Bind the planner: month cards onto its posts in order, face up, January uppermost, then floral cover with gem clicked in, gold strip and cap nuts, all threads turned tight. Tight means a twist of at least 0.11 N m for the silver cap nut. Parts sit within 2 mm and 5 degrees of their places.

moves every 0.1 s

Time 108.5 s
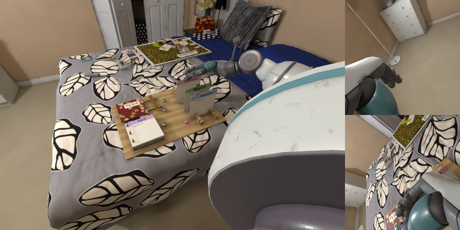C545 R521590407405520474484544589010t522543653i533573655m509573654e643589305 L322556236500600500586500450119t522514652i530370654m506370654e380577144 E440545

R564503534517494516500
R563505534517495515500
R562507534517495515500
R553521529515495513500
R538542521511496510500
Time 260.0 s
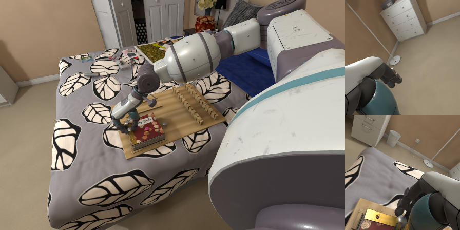C545 R451631361502600500401502484011t521542653i534574654m509573655e580534380 L322555236500600500586500450119t522514652i530370654m506370654e380577144 E440545

R500500500501528501500
R501500501501528501500e504507499 Le501500500
R500500501501528500500
R500500501501530500500
R500500500501534500500
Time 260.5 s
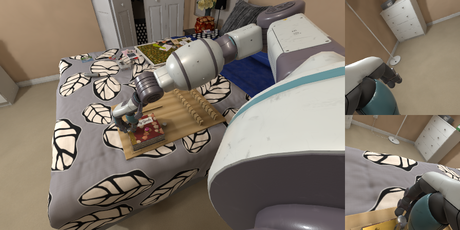C545 R451631361501600499406502533011t522541653i534573654m509573654e580536380 L322556236500600500586500450119t522514652i530370654m506370654e380578144 E440545

R500499500501537501500
R499499500501539500500e465497509
R499500500501544500500m499493497
R499500499501549499500
R499499500502554499500
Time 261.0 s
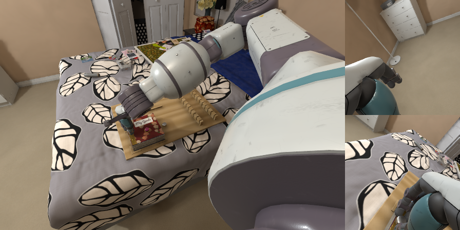C545 R451631361500600499452501588011t522540654i534573654m509572654e561534385 L322556236499600500586500450119t522514652i530370654m506370654e380578144 E440545

R499500500502559499500
R499500500501561498500e427501502
R498500499501561498500e428492497
R499500499501548498500t500507498i499498499m500497499e443480495
R499499500501527498500t501500500i500501500m500499500
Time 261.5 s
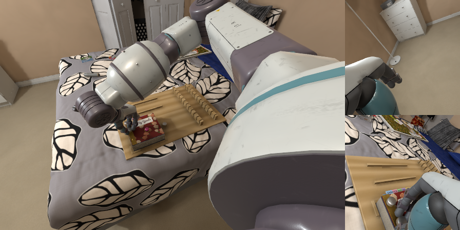C545 R451631361499600500548500588012t520540654i534572654m509573654e528529385 L322555236500600500586500450119t522514652i530370654m506370654e380577144 E440545

Rt501499500m500500499
Rt501499500i500501500m500500499
R500500500t501499500i500501500m500501500
Ri500502500m500501500
Rt501496500i500505500m500506500
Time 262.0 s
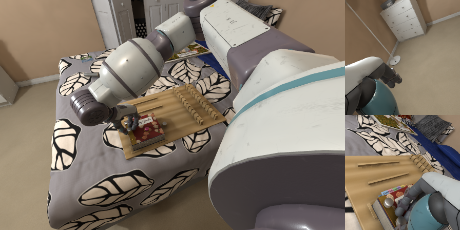C545 R451630361501600500555500584016t521537654i534574654m509574654e524528385 L322555236500600500586500450119t522514652i530370654m506370654e380577144 E440545

Ri500506501m500508500
Rt500497500
Rt500500499m500503500
R500500500499489500500i500501500
R500500500499466500500m500499500
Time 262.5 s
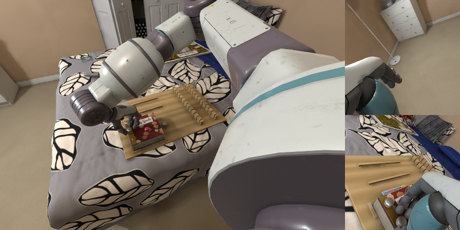C545 R451630361501600500554500584026t521535653i534580655m509582654e525527385 L322555236500600500586500450119t522514652i530370654m506370654e380577145 E440545

R502500501499447500500
R503499500499438501500
R503499500499439501500
R502500500499442501500e580511496
R501500501499446501500
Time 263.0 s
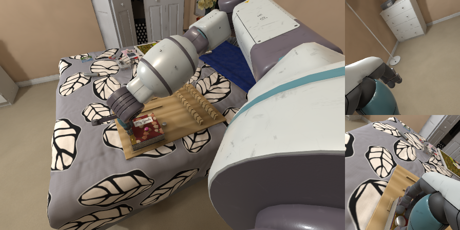C545 R451631361503600500455501590025t521535653i534581655m509581654e554526385 L322555236500600500586500450119t522514652i530370654m506370654e380577145 E440545

R501500501499452502500
R500500501499457502500
R500501501498460501500
R500501501498465501500m500502501
R500501501498470501500m500501500
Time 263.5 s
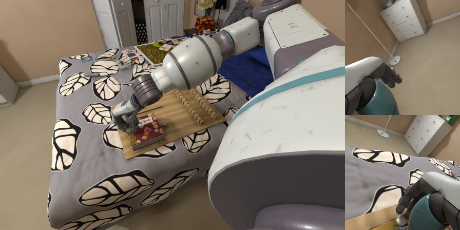C545 R451631361502600501406502535025t521535653i534581655m509581654e577531381 L322556236500600500586500450119t522514652i530370654m506370654e380578144 E440545

R500501500498472501500
R500500500498473500500
R500500501499474500500
R500500501499475500500
R500500501499475500500
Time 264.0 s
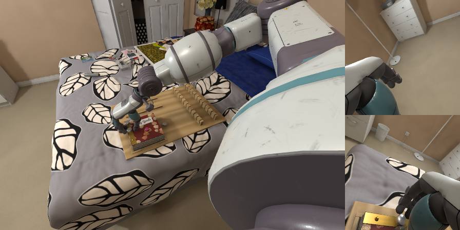C545 R451631361501600501401501488025t521535653i534581655m509581654e578528380 L322556236500600500586500450119t522514652i530370654m506370654e380578144 E440545

R499500501498475500500e488495503
R499500501498476500500e490505504
R499500500499475500500
R500500501499470500500
R500503500499467499500
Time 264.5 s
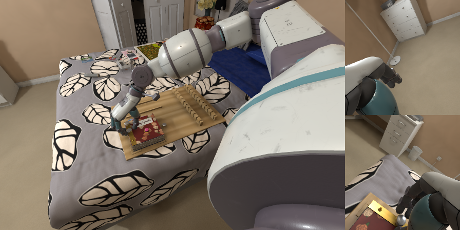C545 R450632362501600500413501450025t521535653i534581655m509581654e571529382 L322556236499600500586501450119t522514652i530370654m506370654e380578144 E440545

R498500500499466500500
R498500500499461500500
R499500500499452499500
R499500500499445499500
R499500500499440499500
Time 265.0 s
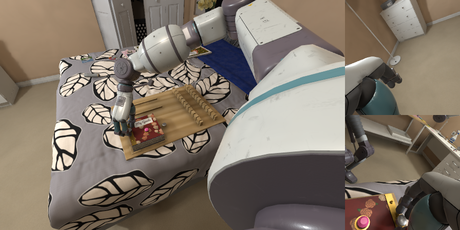C545 R450632362500600500477500403025t521535653i534581655m509581654e550527386 L322556236499600500586500450119t522514652i530370654m506370654e380578144 E440545

R499500500500438499500
R499500500500437499500
R500500500501437499500
R500499500501437499500
R499499500501437499500t500501500i500497500m500498500e457490491
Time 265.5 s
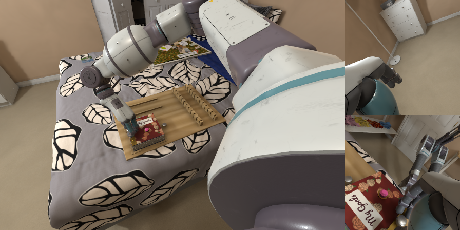C545 R450632361499600498576500435025t521535653i534581655m509581654e522523384 L322557236500600500586500450119t522514652i530370654m506370654e380578144 E440545

R500499500502436499500t500504500i500494500m500495500
R500499501502444499500
R500498501502466499500i500494500m500495500
Rt500503500i500499499m500495500
Rt500503500m500495500
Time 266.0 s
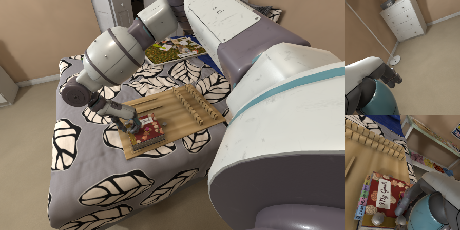C545 R450631361501600499600499504016t521539653i534575655m509575654e512518381 L322556236500600500586500450119t522514652i530370654m506370654e380578145 E440545

Rt500499500m500495500
Rt500502499i499498500m500499499
Rt501507498i499496499m500497498
R500500501501517500500t501512497i499494499m500496497
R500500501501541500500t501509498
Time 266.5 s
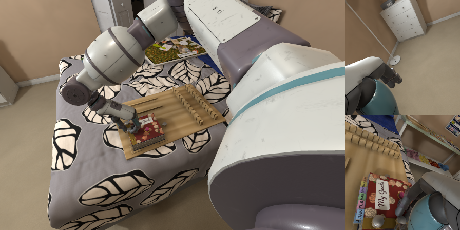C545 R450631361501600500599499489012t521541653i534574654m509573654e512519381 L322556236500600500586500450119t522514652i530370654m506370654e380578145 E440545

R500500502501558500500e524516508
R500500502500563500500t501509498m499495498
R501501502500563501500t501510497i499494498
R500500502500563501500m500494498
R501500502500564501500t502510497
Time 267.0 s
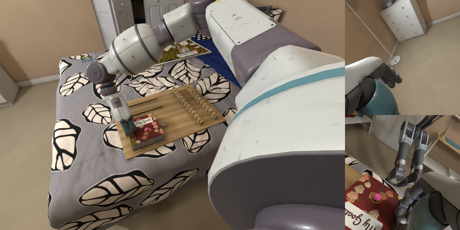C545 R450631361502600500536500407012t521541652i534574654m509574654e529525385 L322556236500600500586500450119t522514652i530370654m506370654e380578144 E440545

R501500502500564501500
R501500501501562501500
R502501501501560501500
R501500501500553502500
R501500501500545502500
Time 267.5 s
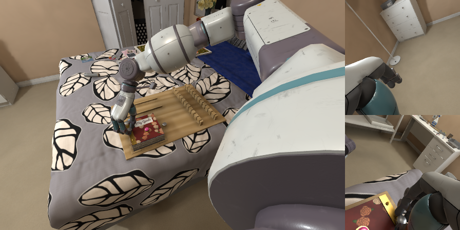C545 R450631362502600500446501416012t521541652i534574654m509574654e559527385 L322556236500600500586500450119t522514652i530370654m506370654e380578145 E440545

R501501501500538501500
R501501501501535501500
R501500501501532501500
R501500500501528501500
R501500500501526501500e518504495
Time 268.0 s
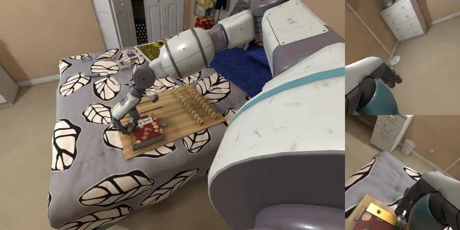C545 R451631362502600500406502465011t521542652i534575655m509572654e574528382 L322556236500600500586500450119t522514652i530370654m506370654e380578145 E440545

R501500500501525501500
R501500500501525501500t503509498i498492498e515511496
R500500500501526501500
R500500500501527500500
R500500500501527500500
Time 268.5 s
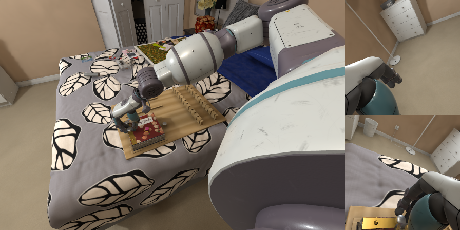C545 R451631361502600499400502510011t522541653i534574655m509572654e580531380 L322555236500600500586500450119t522514652i530370654m506370654e380577145 E440545

R500500500501526500500
R500500500501528500500
R500500500501533501500
R499499500501537501500e474497508
R499499500501540500500t501510497m499498499
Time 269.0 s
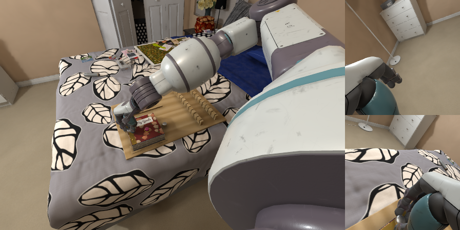C545 R451631361501600499421501562011t522540653i534574655m509571653e574531382 L322555236500600500586500450119t522514652i530370654m506370654e380578145 E440545

R499500499501544500500
R499500499501549500500
R498500500501554499500
R498500500501559498500
R498500500501562498500e423499500
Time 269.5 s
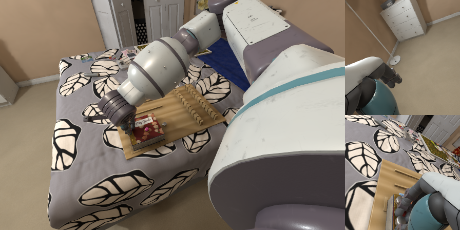C545 R451631361499600499502501600011t520540653i534573655m508571653e543526386 L322556236500600500586500450119t522514652i530370654m506370654e380578145 E440545

R498500500501563498500t503511497i499495498
R498500500501548498500t502505499i499498499m500499500
R498499500501525498500t501500500i500501500m500499500
R499499500500508498500t501499500m500500499
Rt501499500i500501500m500500499
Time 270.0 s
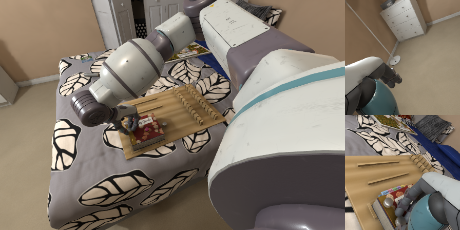C545 R451631361500600500555500584014t520538653i534574655m508572654e524528385 L322556236500600500586500450119t522514652i530370654m506370654e380578144 E440545

Rt501499500i500501500m500501500
Rt501499500i500502500m500502500
Rt501496500i500505500m500506500
Ri500506500m500509500
Rt500498500m501509501
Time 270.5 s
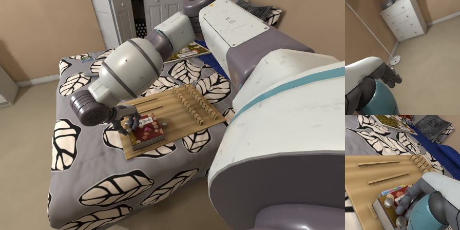C545 R451631361501600500555500584025t521534653i534579654m508579654e524527385 L322556236500600500586500450119t522514652i530370654m506370654e380578144 E440545

R501501500500495500500m501504501
R501501500499473500500t500501500m501500500e520499502
R501500501499451500500m500498500
R502499501499439501500m500499500
R502499500499438501500e573502501
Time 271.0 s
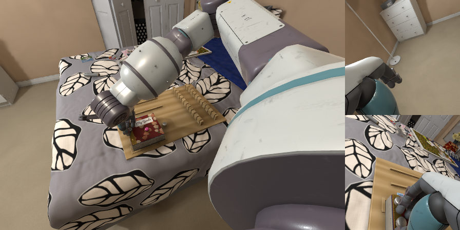C545 R451631361502600499491501600025t521535653i534581654m509581654e537525386 L322556236500600500586500450119t522514652i530370654m506370654e380578144 E440545

R502500500499441501500
R502500501499445501500
R501500501499450502500
R501501500499456502500
R500501501498459501500m500502501
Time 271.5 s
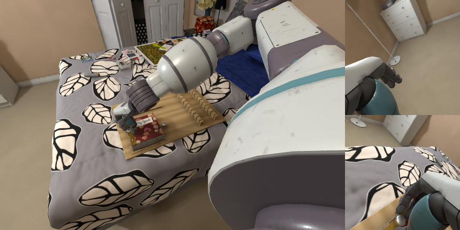C545 R451631361502600501421501561024t521535653i534581654m509579654e570530383 L322556236500600500586500450119t522514652i530370654m506370654e380578144 E440545

R500501501498463501500e534512491
R499501502498468501500m500502501
R500501501498472501500m500501500
R500499501498473501500m501500500
R500500501498473500500m500499500
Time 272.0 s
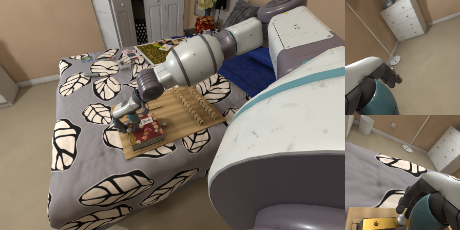C545 R451631361501600500400501509025t521535653i534581654m509581655e580532380 L322556236500600500586500450119t522514652i530370654m506370654e380578144 E440545

R500500501499474500500
R499500501499475500500
R499500501499476500500
R499500501499476500500e486497504
R500500500499475500500
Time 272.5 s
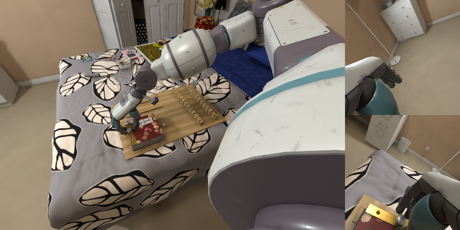C545 R451632362501600500408501461025t521535653i534581654m509581655e575529381 L322556236500600500586500450119t522514652i530370654m506370654e380578144 E440545

R500500500499472500500e483504505
R499500500499468500500
R499500500499466500500
R498500500499463500500
R499500500499456499500
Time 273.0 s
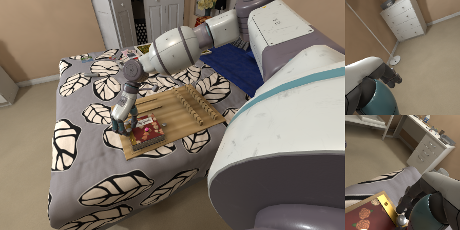C545 R450632362500600500445500416025t521535653i534581654m509581655e563529384 L322556236500600500586500450119t522514652i530370654m506370654e380578144 E440545

R499500500499447499500
R499500500499441499500
R499501500500438499500
R499500500500437499500
R499500500500437498500
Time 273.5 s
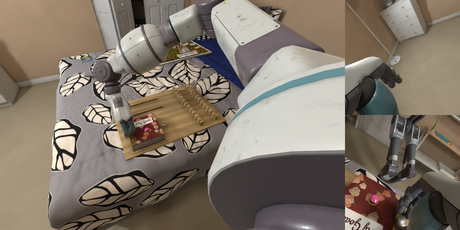C545 R450632361499600499535499406025t521535653i534581654m509581655e534526385 L322556236500600500586500450119t522514652i530370654m506370654e380578144 E440545

R499499500501437498500
R499500500501437499500t501501500i500499500m500498500
R500499500501437499500t501504500i500495500m500495500
R500499500502439499500m500494500
R500499501502459499500t500504500i500495500m500494500
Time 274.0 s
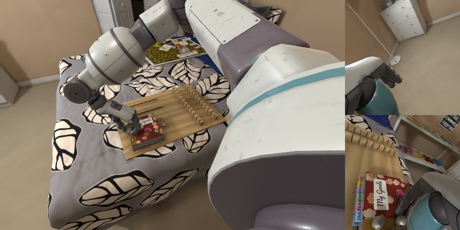C545 R450632361501600498600499498017t522538653i534577655m509576655e513520382 L322556236500600500586500450119t522514652i530370654m506370654e380578144 E440545

R500499501502482500500t500504500i500495500m500494500
Ri500499500m500494500
Rt500501500i500499500m500498499
R500500501501503500500t500506498i499497498m500497497
R499501502501522500500t501511497i499494498m500495497e507508503
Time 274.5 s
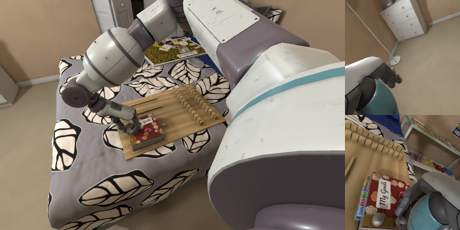C545 R450632361501600499600499503014t521540653i534575655m509573655e511519381 L322556236500600500586500450119t522514652i530370654m506370654e380578144 E440545

R500501502501545500500t501512496m500494497
R500500502501560500500
R500500503500563500500
R501500503500564500500t502510497i499494498
R501500502500564500500
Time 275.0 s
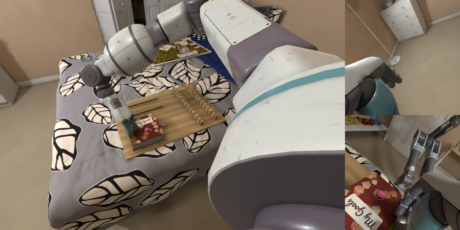C545 R450631361502600500552499414011t521541652i534574654m509572654e525524384 L322556236500600500586500450119t522514652i530370654m506370654e380578144 E440545

R502500502501564501500
R502500502501563501500
R502500502501561501500
R502500501500559501500
R502500501500552502500
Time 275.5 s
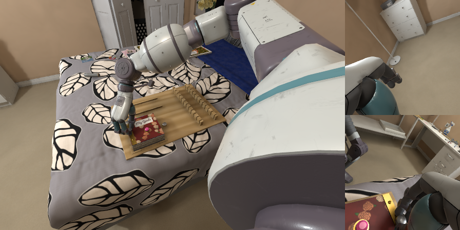C545 R450631362502600500450501413011t521541652i534574654m509572654e555527385 L322556236500600500586500450119t522514652i530370654m506370654e380578144 E440545

R502500501500543502500
R502500500501537501500
R501500500501535501500
R501500500501531501500e526506494
R501500500500528501500
